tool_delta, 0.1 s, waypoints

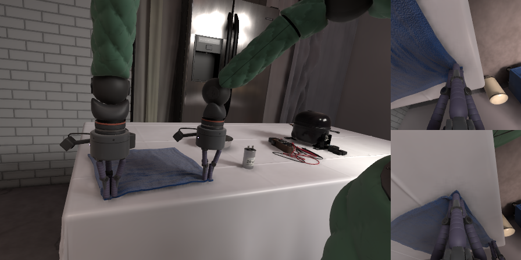R 58 280 639, -1 100 0, 49 0 -87, 6. L -176 280 502, 0 100 0, 49 0 -87, 6. Camera 295, 2 22 97, 100 -9 0

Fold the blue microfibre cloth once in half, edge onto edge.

R501504474500501500499 L500504473500500500499
